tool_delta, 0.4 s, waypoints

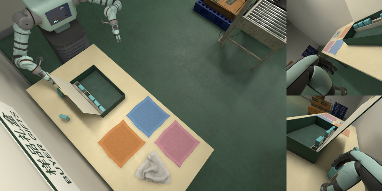R -597 1125 618, 21 94 26, 64 7 -77, 47, tips 13 9 105, 18 68 105, 3 70 105. L -137 1055 968, 8 99 -15, -47 17 87, 43, tips 13 -11 104, 18 -67 105, 3 -67 105. Base. Camera 1257, 7 91 41, 100 -7 0

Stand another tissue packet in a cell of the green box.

R421603464496511554497t500502500m500498500 L500500500500500500499t500500500i500500500m500500500 B500500500
